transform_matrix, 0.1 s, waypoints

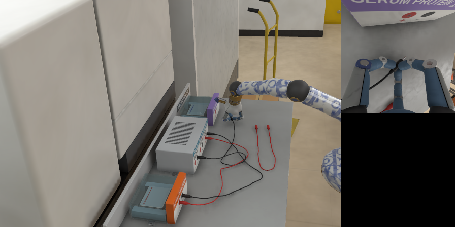R 687 -218 28, 18 -42 -89, -63 -75 22, 8, tips 0 -14 132, 8 5 130, -11 7 133. Base. Camera 362 1726 1109, 28 -84 -47, -96 -28 -7
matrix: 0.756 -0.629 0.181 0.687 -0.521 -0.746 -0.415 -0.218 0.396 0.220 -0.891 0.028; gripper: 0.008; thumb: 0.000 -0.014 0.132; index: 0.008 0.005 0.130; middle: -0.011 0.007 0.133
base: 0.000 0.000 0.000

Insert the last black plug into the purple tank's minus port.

matrix: 0.757 -0.628 0.181 0.687 -0.520 -0.746 -0.415 -0.218 0.396 0.220 -0.891 0.046; gripper: 0.000; thumb: 0.000 -0.008 0.127; index: 0.010 0.006 0.133; middle: -0.005 -0.001 0.125
